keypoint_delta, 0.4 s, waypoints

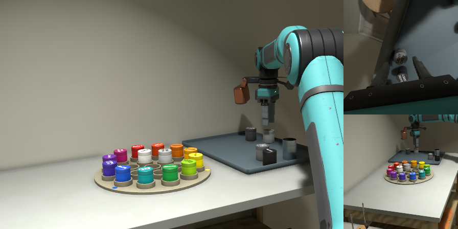R 338 278 1387, 0 100 0, -51 0 -86, 60. Camera 362, -1 17 99, 100 5 0

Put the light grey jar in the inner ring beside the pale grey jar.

R500547500501501500501501500
